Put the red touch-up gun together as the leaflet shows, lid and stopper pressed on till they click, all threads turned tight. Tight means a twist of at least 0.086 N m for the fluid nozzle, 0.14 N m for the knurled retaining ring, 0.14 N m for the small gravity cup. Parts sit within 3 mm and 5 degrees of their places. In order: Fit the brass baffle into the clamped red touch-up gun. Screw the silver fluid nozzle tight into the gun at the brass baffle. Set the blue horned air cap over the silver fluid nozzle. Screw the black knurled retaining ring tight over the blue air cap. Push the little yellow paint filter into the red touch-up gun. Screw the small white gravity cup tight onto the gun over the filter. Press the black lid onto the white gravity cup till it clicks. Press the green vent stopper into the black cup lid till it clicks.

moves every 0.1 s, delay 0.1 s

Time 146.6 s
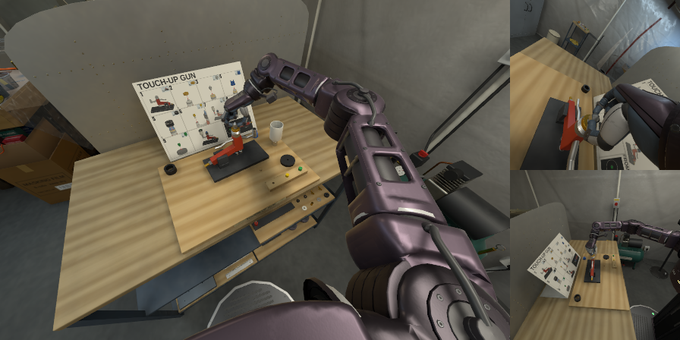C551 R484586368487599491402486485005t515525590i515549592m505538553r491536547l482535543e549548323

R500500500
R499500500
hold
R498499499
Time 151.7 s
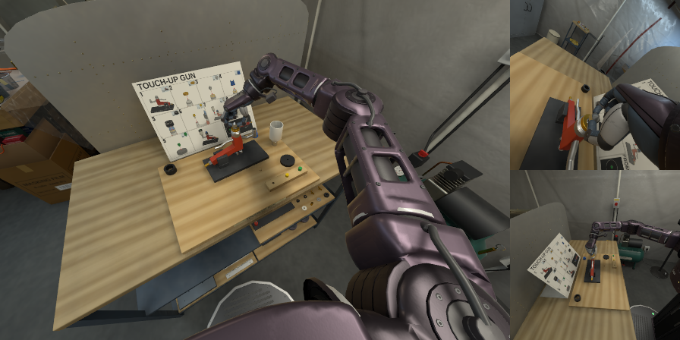C551 R484586368487599491402486485005t514526591i515549591m505538553r491536547l482535543e549548323

R501499498
R501499499
R501500500
hold
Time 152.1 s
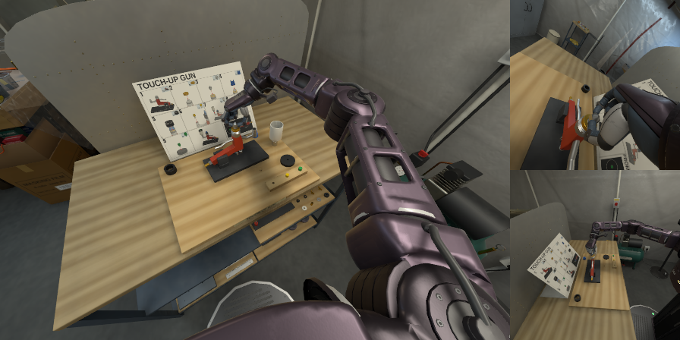C551 R484586368487599491402486485005t514526591i515549591m505538553r491536547l482535543e549548323

R499499500
R498499500
R497499499
R498500498
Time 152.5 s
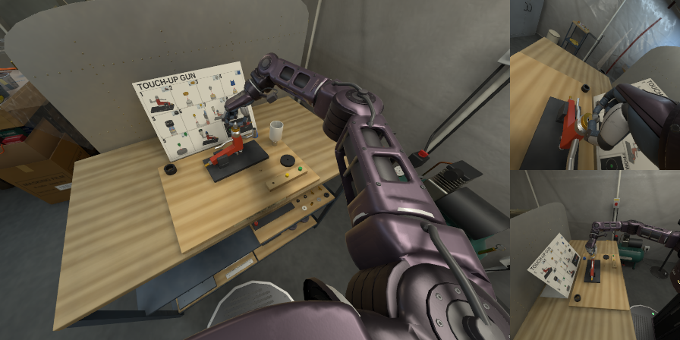C551 R484586368487599491402486485005t514526591i515549591m505538553r491536547l482535543e548548323

R499500497
hold
hold
hold
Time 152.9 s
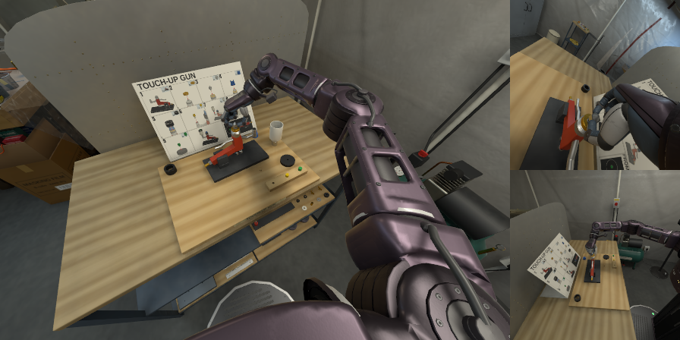C551 R484587368487599491402486485005t514526591i515549591m505538553r491536547l482535543e549548323

R500497499
R500495499
hold
R499497498
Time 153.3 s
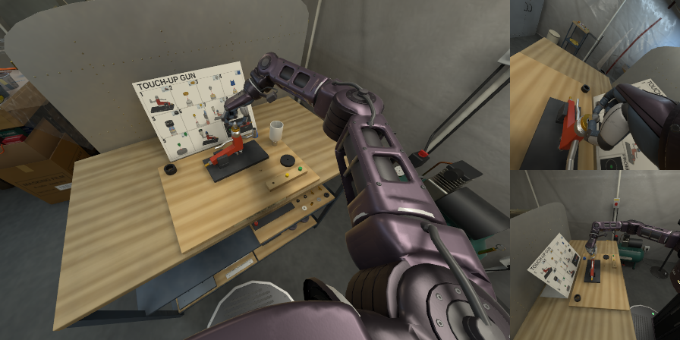C551 R484586368487599491402486485005t514526591i515549591m505538553r491536547l482535543e549548323

hold
hold
hold
R499500499502500496500e498494500
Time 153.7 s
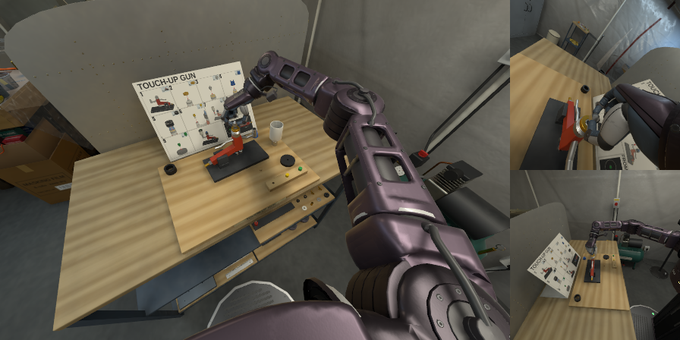C551 R484585368487599491402486485005t514526591i515549591m505538553r491536547l482535543e549548323

R499500499504500493500
R499500498504500491500
R499500498504500492500
R499500499503500495500
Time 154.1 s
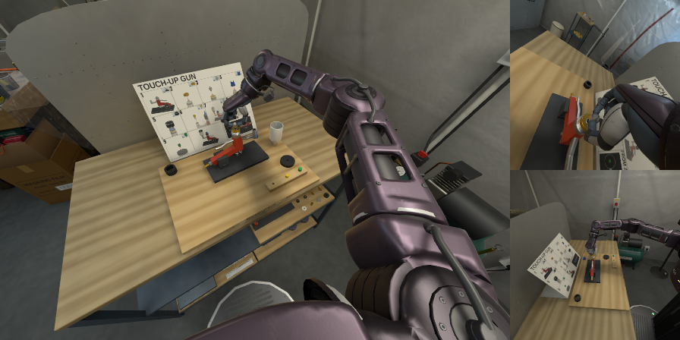C551 R484586368498600496401497484005t514526591i515549591m505538553r491536547l482535543e548545323

hold
hold
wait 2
R499500498
R499502498
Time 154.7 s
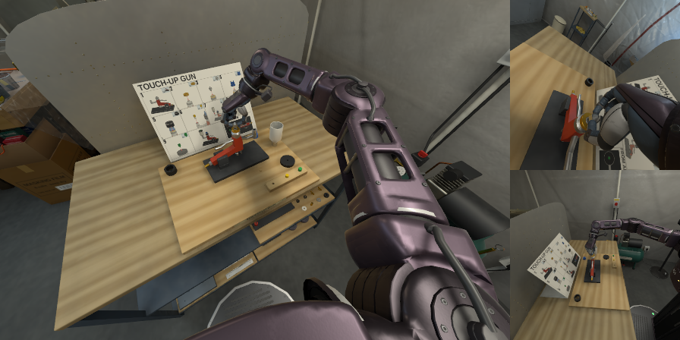C551 R484587368499600498401499484005t514526591i515549591m505538553r491536547l482535543e547545323

R499504498
hold
hold
hold
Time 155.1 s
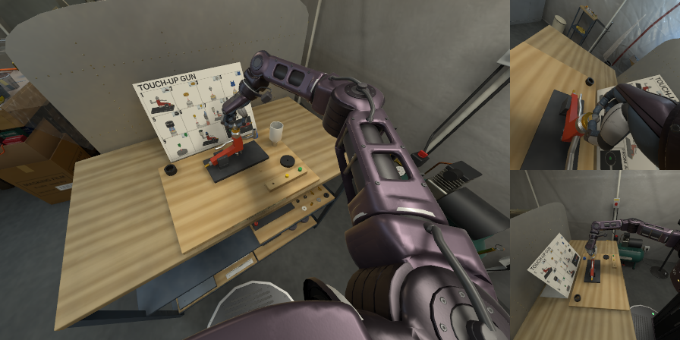C551 R484588368499600498401499484005t514526591i515549591m505538553r491536547l482535543e548545323

R499500499501500499500t502507497
R499501499503504499500t501508496i501493497
R500500500503523499500e523488495
R500499500502543499500
R500499500500551500500e525468489
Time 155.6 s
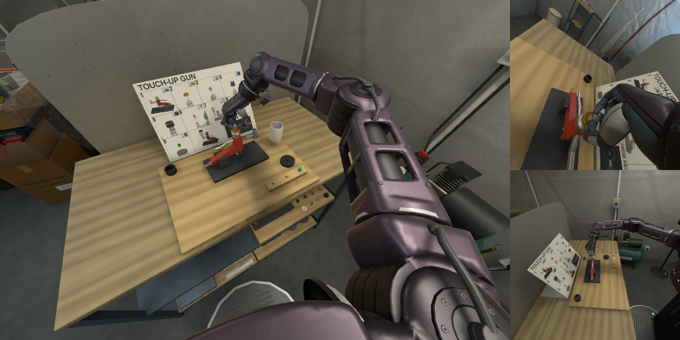C551 R484588368501600501400501504005t515526590i515549592m505538553r491536547l482535543e555541322

R500499500500550501500
R500499500500547501500e497456489
R501500499500546500500e488462491
R501500499499546500500e488481496
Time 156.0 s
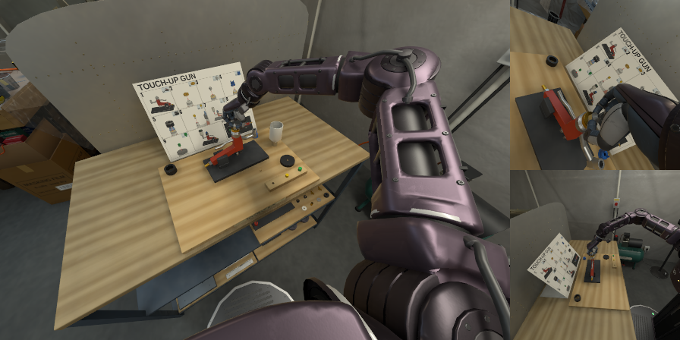C551 R484588369501600500425500566005t515526590i515549592m505538553r491536547l482535543e555525318

R501500499499551500500e483494501
R501500499500557500500
R501500499501560500500
R501500499501560500500e452492500
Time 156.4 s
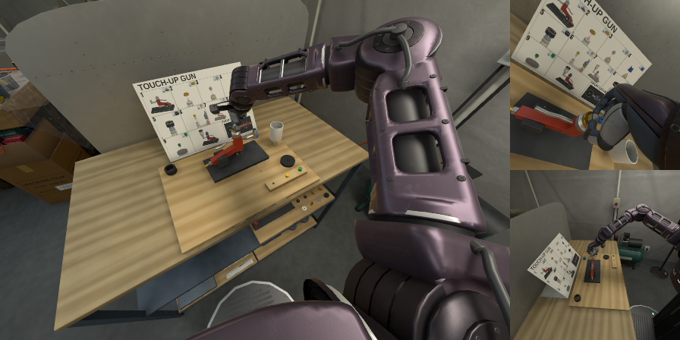C551 R485588369501600499498501600005t515526590i515549592m505538553r491536547l482535543e544522318

R501500498500560500500e446494497
R501500498500559500500t500507497i501494497e443497494
R501500498500545500500t500503499i500497499e456501494
R500499498501524500500t500499500i500501500e474499495
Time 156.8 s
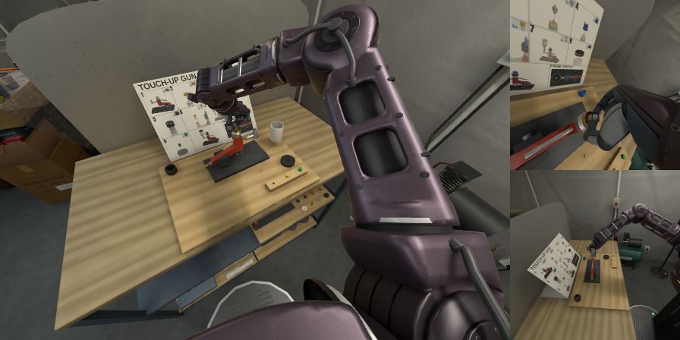C551 R486588368500600499563500578005t515526590i515549592m505538553r491536547l482535543e525521317

R500499498500494500500t500497500i500503500
R500499498500467500500t500495500i500505500e524486498
R500499498500452501500e544492502
R499499498500447501500t500499500i499505500m500499503r500500501l500500501e555507507
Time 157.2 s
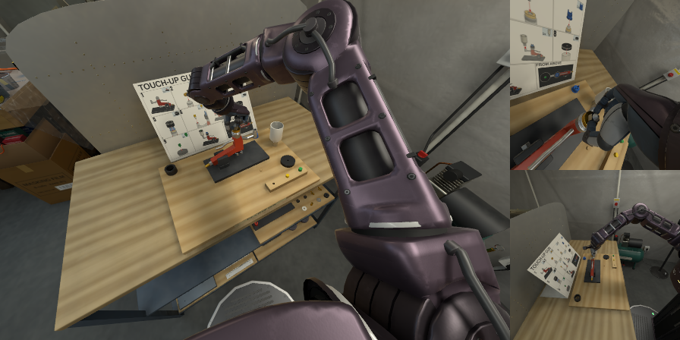C551 R486588368501600499550500587011t515522590i515553592m505538553r491536547l482535543e531517316

R498499499500447501500i499503500m500499506r500499503l500499503e560523510
R499499500500447500500m500499506r500497504l501498504
R499499500500448500500m500500505r500499505l500498504
R499499499500447500500m500500504l500500503
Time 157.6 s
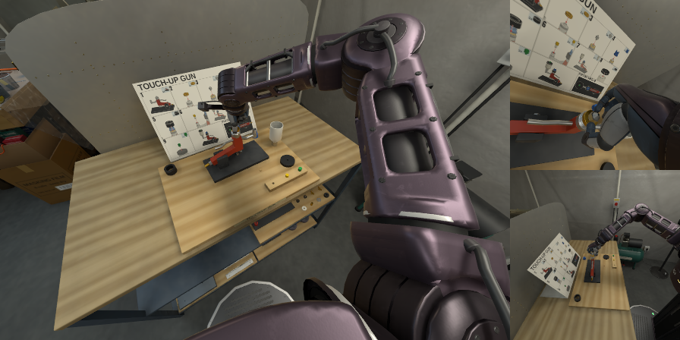C551 R485588368501600499479501598012t515522590i514557592m505537559r492534550l482533546e551525318

R498499500500449501500r500500503l500500502
R499499501500451501500t499501500i500499500r500500503l501500502
R498499501500451501500t500505500i501495500e511538506
R499499500500450501500
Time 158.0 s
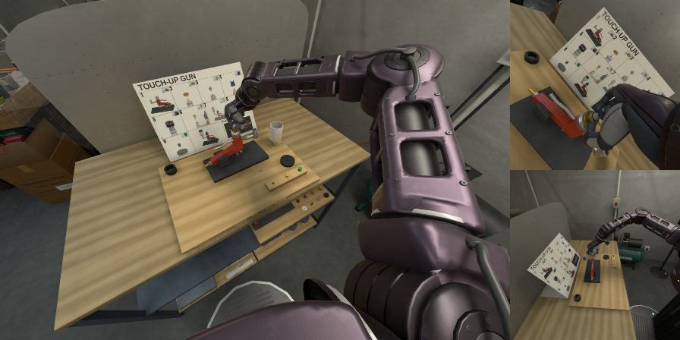C551 R485588368501600499421501561012t514522590i514556592m505536562r492534555l482533549e559536320

R499500499501460501500i500495500
R499500498501479501500t500502500i500495500
Rt500499500i500499500
Rt500500499i501497498
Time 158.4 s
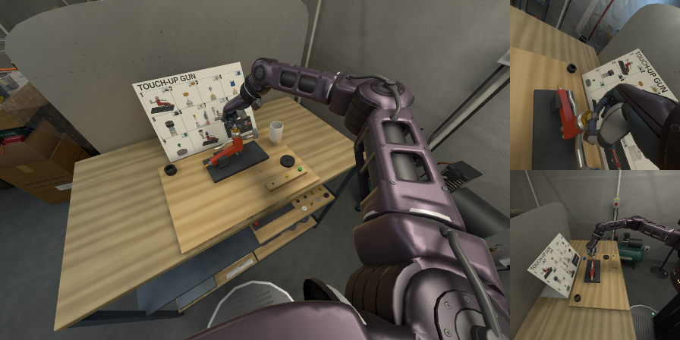C551 R485588368500600500402500521006t515526591i515551593m505536562r492534555l482533550e557543321

Rt500503498i501495497m500500498r500500498l500500498
R499499499500504500500t500506497i501493496m500500497
R500499499500521500500r500500498
R501499499500539499500t501507498i502492497m500500497r500500498l501500498
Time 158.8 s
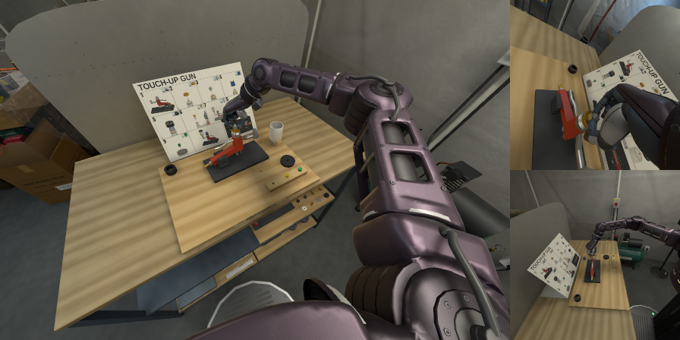C551 R485588368500600500404500526005t514526590i515550591m505537560r492534554l482533548e558542321

R501499498501547500500r500500498
R500499498501549500500m500500497r500500498l501500498
R500500497500550500500i501492496r500500498l500500498
R500500497500554500500
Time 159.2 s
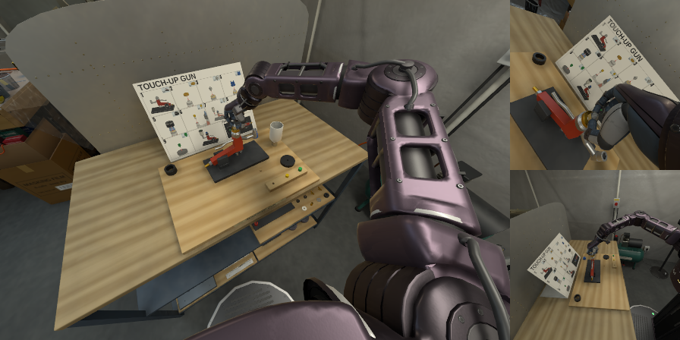C551 R485588369501600500438501578004t515527590i516550592m505537557r492534551l483533546e557532319

R500500498500559500500m500500498r500500498l500500498
R499500497500561499500e452481501
R499500497500560499500e439472495
R499500497500561499500i500492496m500501498r500501498l500501499e429470488
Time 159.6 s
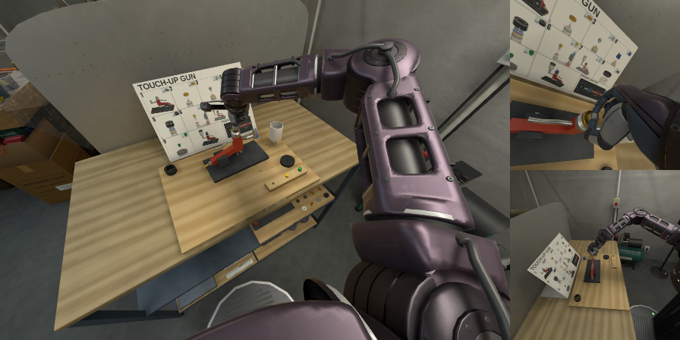C551 R485588368500600499513501599004t515527590i516550592m505537555r492534549l482533544e540524319

R499499498501556499500t501504498i500495498m500500499r500501499e436484488
R498499498501539499500t500501500i500499500m500500501r500500501l500500501
R499499498500516499500t500499500i501502500r500499501l500499501e479499496
R500499499500486500500t500496500i501504500m500500501
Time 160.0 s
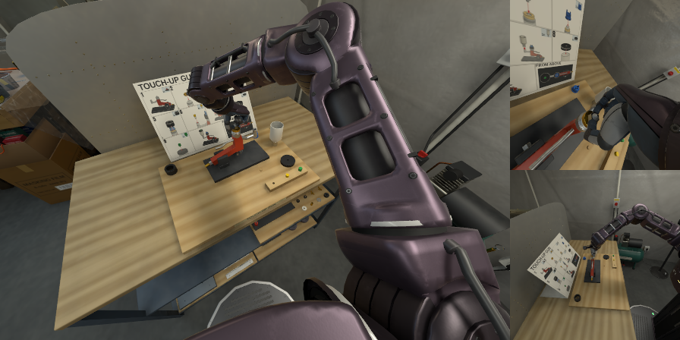C551 R486588368500600500570500571005t514526590i516551592m506537554r492534549l482533544e523520316

R500499499500462500500t500495500i500505500
R500500499499450500500
R500500498499448500500t500499500i499503500m500500503r500500502l500500501e555514509
R499499499500449500500m500500505l500500503e558525510
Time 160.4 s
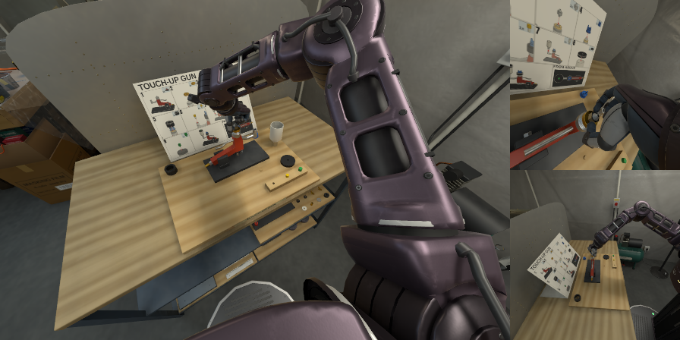C551 R485588368500600499526501596012t514521590i516556592m505537555r492534549l482533544e538519317

R500499501501449500500i499501499m500500505r500501504
R499499500501448500500m500500504r500500503l501499502
R498499499500449501500m500500503r500500503l501500501
R499500499500452501500i499500500l500500501
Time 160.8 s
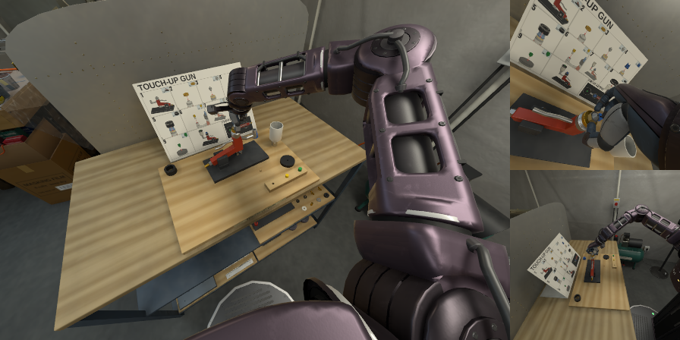C551 R485588368501600500457501590012t514522590i515557591m505537561r492534553l482532547e555528318

R499500501500452501500t500505500i500495500r500500502l500501503
R499500501500452500500
R499499500500453500500
R499499498501468501500t500498500i500495500
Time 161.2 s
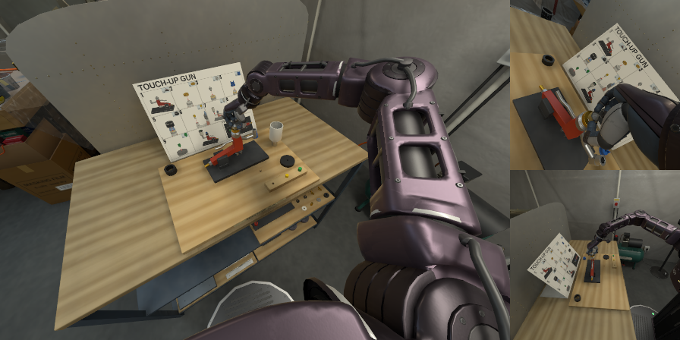C551 R485588369501600500410501544007t514525590i515553591m506537562r492534555l482533550e558539321

R498499498501486501500t500498500i500499500
Rt500501499i500497499m500500499r500500499l500500499
Rt501505498i501495497m500500497r500500497l500500498
R500500498t501506497i501494496
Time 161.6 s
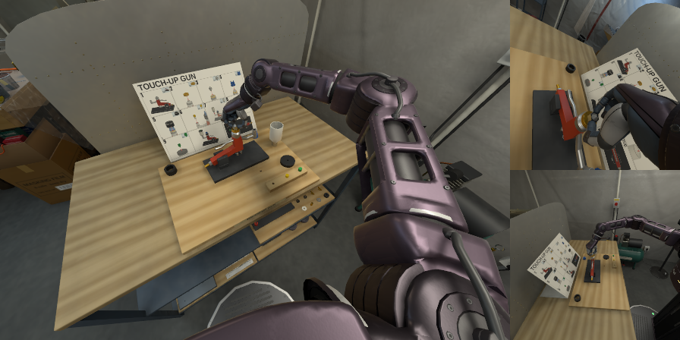C551 R485588369500600500403500525006t514525590i515551591m506537561r492534554l482533550e557541321

Rt501506498i501493497m500500497l501500498
Rt501507498m500500497r500500498l501500498
R500499499500510499500r500500498
R500500499500528499500m500500497r500500498l500500498
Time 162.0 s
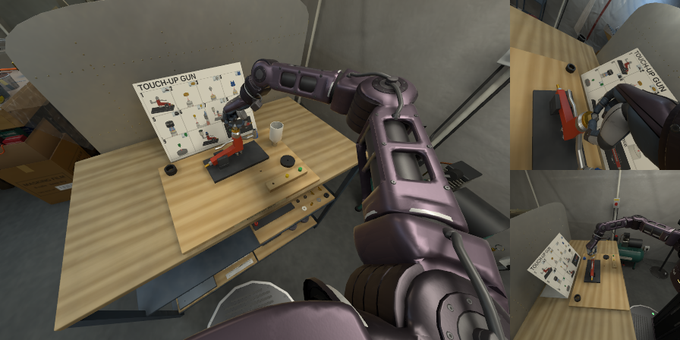C551 R485588368500600500404500526005t515527590i515551591m506537557r492534552l483533547e558541321

R500500498500542500500r500500498l500500498e504470493
R501500498500547500500m500500498r499500498
R500501498500547500500m500500498r499500498l500500498e491480497
R500501498500550500500
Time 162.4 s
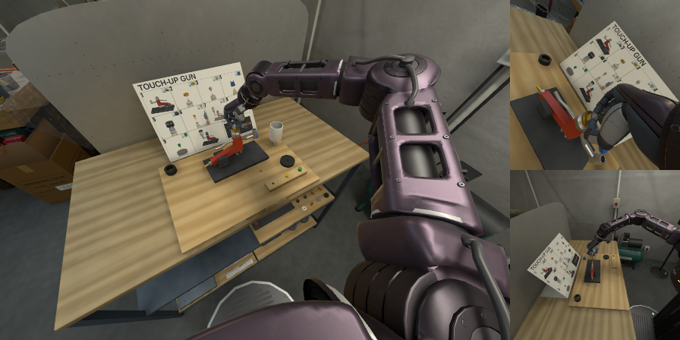C551 R485588369501600500432501573004t515527590i515551591m506537555r492533549l482533545e557530319

R500500498500556500500
R500500498500559500500i501492496m500501499r500501499l500501499
R499500497500560500500e451487501
R499501497500561499500e439480495
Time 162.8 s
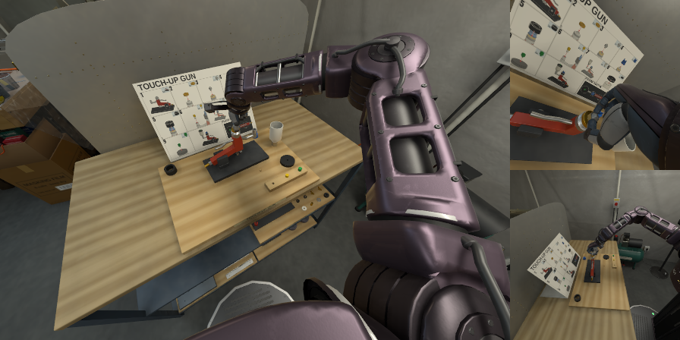C551 R485588368500600499501501600005t515527590i515550591m506537553r492534548l482534544e544525320

R499501498500560499500e434483491
R499500498500551499500t500503499i501496499e442491490
R498500498500532499500t500501500i500500501e462496491
R499500498500504500500t500498500i500502500
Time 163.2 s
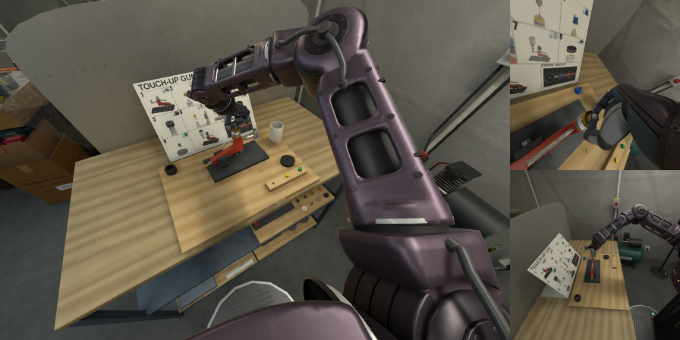C550 R486588368500600500568500573005t515526590i515550591m506538553r492534548l482534544e523520316

R499500499500474500500t500496501i499504500e518488498
R500500499500453500500t500496500i499504499
R500500498499446500500i499504500m500500501e555505507
R499499498500445500500t500499500m500499504r500499502l500499503e563523511
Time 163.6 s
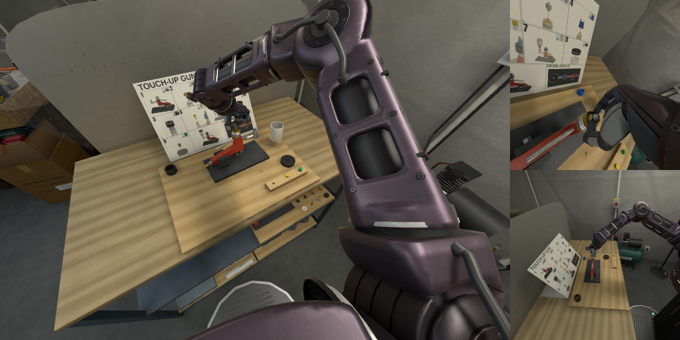C550 R485588368500600499526501596012t514522590i515555591m506538553r492534548l482534544e536518317

R500499501500445500500m500498506r500499505
R500499501500446500500i500501500m500499506r500500504
R499499500500447501500m500500505r500500503l501499502
R498499499500450501500r500500502l501499502
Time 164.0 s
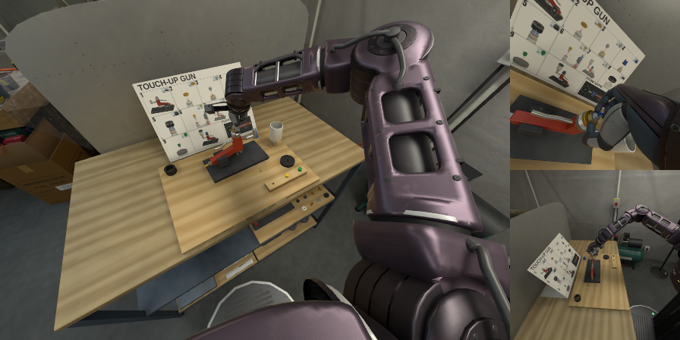C551 R485588368501600499461501592012t514522591i514557591m506536559r492533552l482533547e554527318

R499499500500452501500m500500502l501499502
R498499500500452501500t500505500i500495500r500501503l500500503e510535506
R498499500501450501500e501543508
R499500499501449500500i501495500
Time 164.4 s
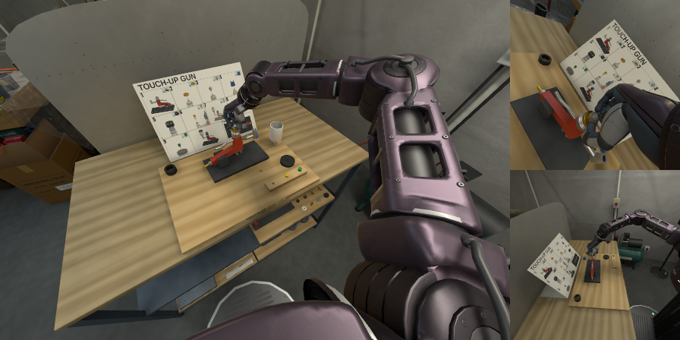C551 R484588368501600500409501540008t514525591i515553592m506536562r492534555l482532550e558540321

R499500499500463501500t500498500i501495500
Ri500499500
R499499498501496500500t500501499i500498499r500500499l500500499
Rt500505497i500496497m500500498r500500497l501500498
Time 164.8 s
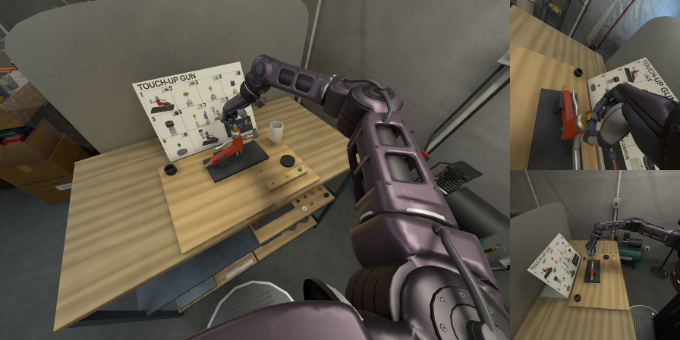C551 R484588368500600500400500509008t514523591i515551592m506536562r492534556l482533550e555545322

Rt501509496i502493496m500500497
Rt501507497l501500498
R500499499500503500500i501493497m500500497r500500498l501500498
R500499499500519499500m500500497r500500498
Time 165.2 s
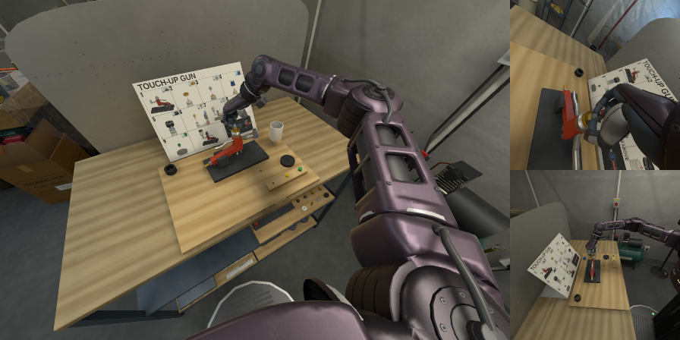C551 R484588369500600500400500509004t515526590i516550591m506536559r492534553l483533548e555545322

R500500498500538499500r500500498l500500498
R501499498500549500500m500500497r500500498l500500498
R501499498500549501500
R500500498500550500500m500500498r500500498l500500498e494473496
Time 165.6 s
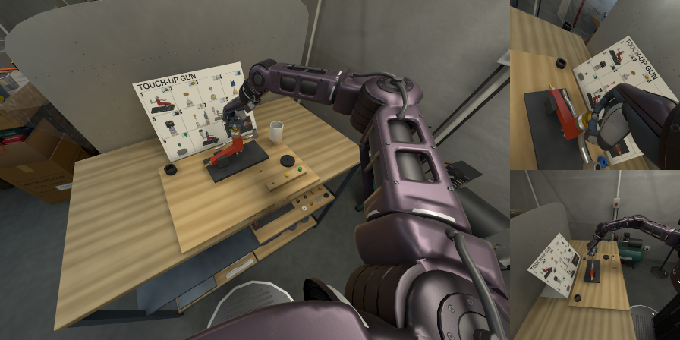C551 R485588368501600500418501557004t515526590i515550591m506536555r492534550l483533546e560537320

R500500497500552500500
R500500497500554500500i501492497m500501499r500501498l500501499
R500499497501554500500e466486503
R499500497500554499500e455479500
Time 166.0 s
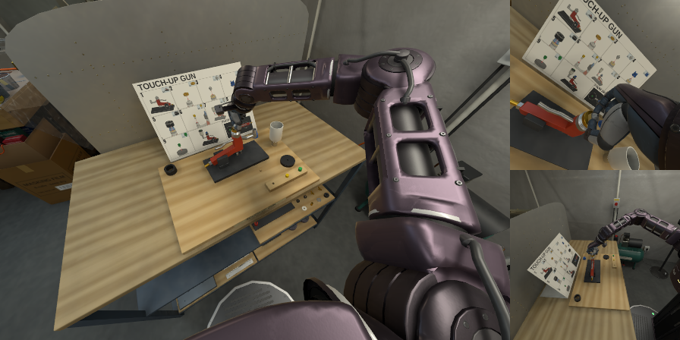C551 R485588368500600499484501599005t515527590i515550591m506537554r492535548l482533544e551530320

R499500497500555499500e444474496
R499500497500555499500t500506498m500501499r499501499l500501499e438474491
R499500497500554499500t500505498i501493497e439485490
R499499497500542499500t500502499i501497498r500500499e453495491
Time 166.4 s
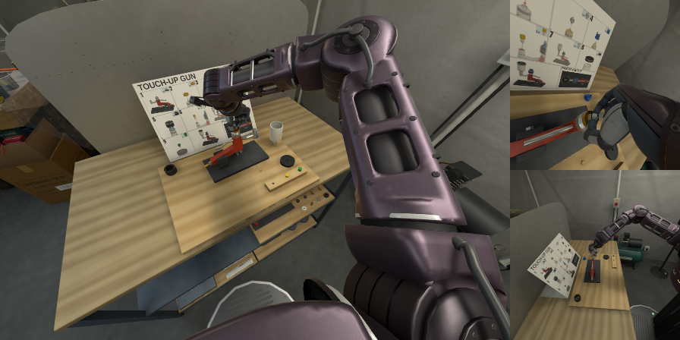C551 R485588368499600499556501583005t515526590i515550592m506538553r491535548l482534543e529521317

R499499498500525499500t500499500i500501500m500499501r501499501l500499501e470498493
R499499498500497499500t500497500i499503500
R499499499500471499500t500495500i499505500
R500500499500455500500t500496500
